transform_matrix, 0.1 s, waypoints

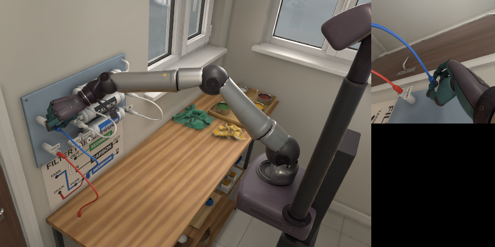R 725 407 464, 52 32 -79, -6 94 34, 3, tips 20 33 107, 19 57 108, 6 45 63, -10 43 56, -22 42 51. Camera -38 939 1108, 38 -73 -57, -85 -51 9
matrix: -0.849 -0.062 0.525 0.725 0.131 0.937 0.323 0.407 -0.512 0.343 -0.788 0.464; gripper: 0.003; thumb: 0.020 0.033 0.107; index: 0.019 0.057 0.108; middle: 0.006 0.045 0.063; ring: -0.010 0.043 0.056; little: -0.022 0.042 0.051

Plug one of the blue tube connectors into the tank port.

matrix: -0.844 -0.048 0.534 0.734 0.145 0.938 0.314 0.400 -0.516 0.343 -0.785 0.464; gripper: 0.000; thumb: 0.020 0.054 0.094; index: 0.023 0.036 0.094; little: -0.021 0.041 0.052
